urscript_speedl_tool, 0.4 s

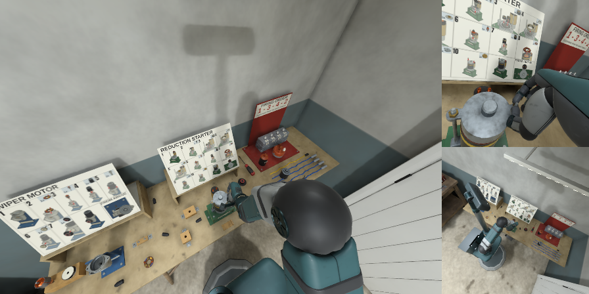R 36 746 309, -34 93 14, 16 -9 98, 0, tips 15 35 105, 19 57 109, 7 45 63. Base. Head 62 50. Camera 961, 0 77 64, 100 0 0

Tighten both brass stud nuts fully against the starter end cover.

speedl(in_tool([0.003, 0.002, -0.009, 0.00, 0.00, 0.00]), a=5)
rq_move(250)
set_thumb([-0.017, -0.045, 0.023])
set_index([-0.009, 0.046, 0.029])
set_middle([0.000, 0.000, 0.000])
set_base([0.000, 0.000, 0.000])
set_head([0.00, 0.00])
